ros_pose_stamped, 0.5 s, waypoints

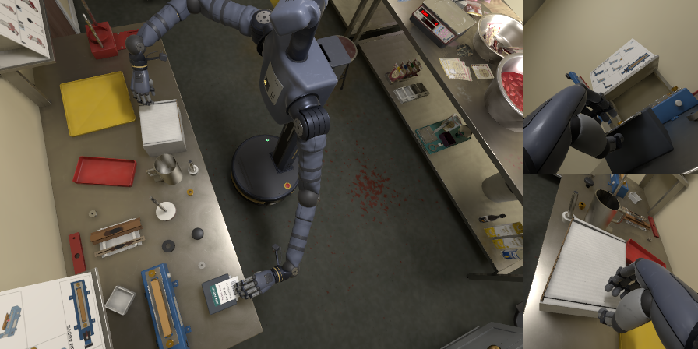R 577 -230 1020, -8 -2 -100, 44 90 -5, 28, tips 15 25 124, 21 68 125, 4 68 125, -13 69 121, -27 70 109. L 478 647 930, 91 -2 -41, -41 1 -91, 28, tips 15 -26 124, 21 -68 126, 4 -68 125, -13 -69 121, -28 -71 109. Base. Camera 493 570 2062, -22 -27 -94, -92 36 11
right_pose: {position: {x: 0.5773, y: -0.2301, z: 1.0195}, orientation: {x: -0.225, y: -0.973, z: 0.019, w: 0.038}}
right_gripper: {position: 0.0281}
right_thumb: {thumb_x: 0.0150, thumb_y: 0.0251, thumb_z: 0.1243}
right_index: {index_x: 0.0208, index_y: 0.0684, index_z: 0.1254}
right_middle: {middle_x: 0.0042, middle_y: 0.0681, middle_z: 0.1254}
right_ring: {ring_x: -0.0128, ring_y: 0.0688, ring_z: 0.1214}
right_little: {little_x: -0.0273, little_y: 0.0704, little_z: 0.1094}
left_pose: {position: {x: 0.4778, y: 0.6474, z: 0.9305}, orientation: {x: -0.586, y: 0.603, z: -0.387, w: 0.379}}
left_gripper: {position: 0.0277}
left_thumb: {thumb_x: 0.0149, thumb_y: -0.0256, thumb_z: 0.1241}
left_index: {index_x: 0.0210, index_y: -0.0683, index_z: 0.1255}
left_middle: {middle_x: 0.0037, middle_y: -0.0683, middle_z: 0.1253}
left_ring: {ring_x: -0.0128, ring_y: -0.0688, ring_z: 0.1213}
left_little: {little_x: -0.0276, little_y: -0.0713, little_z: 0.1090}
base: {forward: 0.0000, left: 0.0000, turn_left: 0.000}

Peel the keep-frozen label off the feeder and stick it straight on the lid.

right_pose: {position: {x: 0.5773, y: -0.2300, z: 1.0195}, orientation: {x: -0.225, y: -0.973, z: 0.020, w: 0.038}}
right_thumb: {thumb_x: 0.0147, thumb_y: 0.0255, thumb_z: 0.1243}
right_index: {index_x: 0.0209, index_y: 0.0681, index_z: 0.1252}
right_middle: {middle_x: 0.0042, middle_y: 0.0674, middle_z: 0.1253}
right_little: {little_x: -0.0274, little_y: 0.0705, little_z: 0.1094}
left_pose: {position: {x: 0.4823, y: 0.6475, z: 0.9301}, orientation: {x: -0.587, y: 0.601, z: -0.387, w: 0.380}}
left_gripper: {position: 0.0198}
left_thumb: {thumb_x: 0.0149, thumb_y: -0.0296, thumb_z: 0.1241}
left_index: {index_x: 0.0210, index_y: -0.0628, index_z: 0.1256}
left_middle: {middle_x: 0.0037, middle_y: -0.0638, middle_z: 0.1253}
left_ring: {ring_x: -0.0128, ring_y: -0.0648, ring_z: 0.1213}
left_little: {little_x: -0.0276, little_y: -0.0668, little_z: 0.1090}
